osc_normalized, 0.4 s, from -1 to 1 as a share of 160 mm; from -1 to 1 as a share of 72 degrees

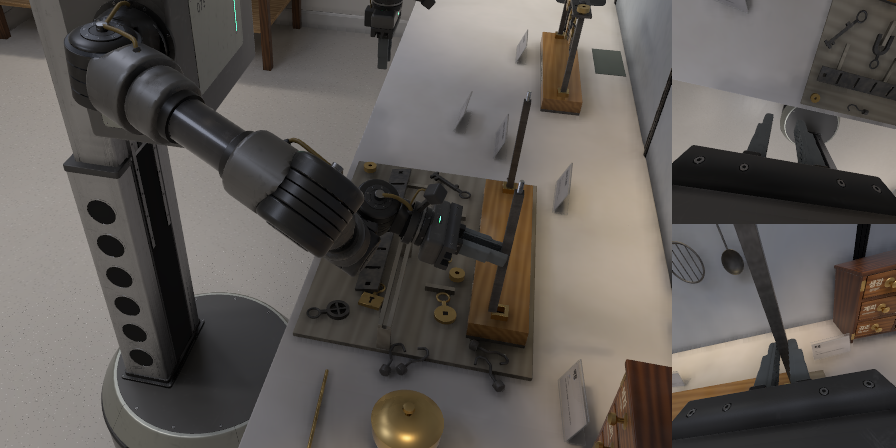R 653 -211 939, 97 -1 -25, -1 -100 0, 14. L 374 331 981, 0 0 -100, -1 -100 0, 31. Base. Camera 578 -1038 1647, -17 75 -64, 97 23 1

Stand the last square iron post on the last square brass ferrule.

[0.069, 0.081, -0.018, 0.001, -0.004, 0.000, 1.00, 0.000, 0.000, 0.000, 0.000, 0.000, 0.000, 0.44, 0.000, 0.000, 0.000]
